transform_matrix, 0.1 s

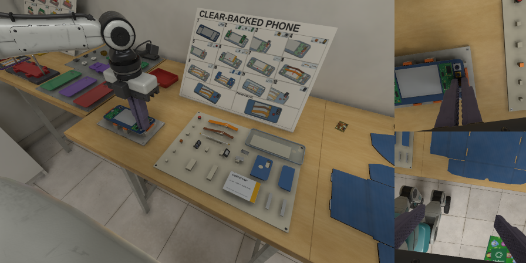R 279 -304 1199, 0 0 -100, 0 -100 0, 128. L 431 374 892, 1 0 -100, 0 -100 0, 6. Base. Head 28 46. Camera 141 38 1286, 61 33 -72, 47 -88 0
right matrix: 1.000 0.000 0.000 0.279 0.000 -1.000 0.000 -0.304 0.000 0.000 -1.000 1.199; gripper: 0.128
left matrix: 1.000 0.002 0.005 0.431 0.002 -1.000 0.000 0.374 0.005 0.000 -1.000 0.892; gripper: 0.006
base: 0.000 0.000 0.000
head: 0.489 0.801

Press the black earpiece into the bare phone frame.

left matrix: 1.000 0.002 0.005 0.431 0.002 -1.000 -0.001 0.374 0.005 0.001 -1.000 0.883; gripper: 0.000
